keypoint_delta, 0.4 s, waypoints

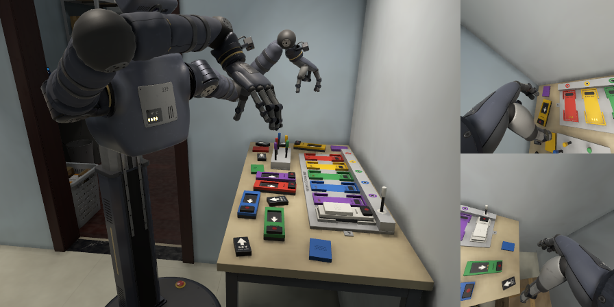R 61 187 748, 0 100 0, 78 0 -63, 96, tips 15 -12 123, 21 106 124, 4 106 125, -13 107 122, -28 104 102. L 320 209 1351, 0 100 -1, -92 -1 -39, 79, tips 15 0 125, 23 -94 126, 6 -93 125, -10 -40 66, -21 -39 59. Base. Camera 1346, 0 34 94, 100 1 0

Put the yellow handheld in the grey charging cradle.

R500500500 L549536609535500455465499551t500500500i500500500m500500500r500500500l500500500 B500500500
